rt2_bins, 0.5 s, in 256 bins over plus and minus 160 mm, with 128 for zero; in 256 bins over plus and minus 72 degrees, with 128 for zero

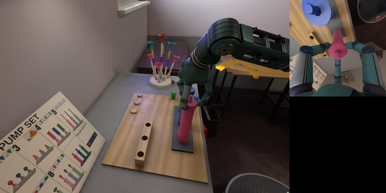R 541 239 223, 0 1 -100, -84 54 0, 45, tips 0 -31 152, 28 16 151, -26 15 152. Base. Camera 437 687 549, 45 -69 -56, -85 -53 -2

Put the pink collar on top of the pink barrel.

0 128 128 128 128 128 40 203 128 128 128 128 128 128 128 128 128 128 128 128
